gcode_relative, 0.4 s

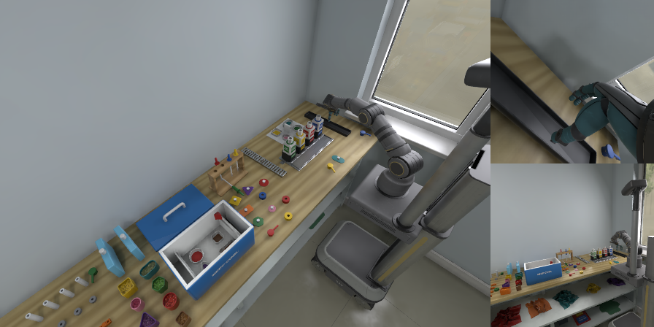R 565 -312 69, 0 -5 -100, -2 -100 5, 64, tips 13 1 105, 20 77 105, 6 77 105. Base. Camera 17 953 1059, 51 -44 -74, -71 -71 -6

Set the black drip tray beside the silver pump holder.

G91 G1 X2.4 Y11.0 Z-26.6 A-0.2 B0.5 C-0.5 S64.0
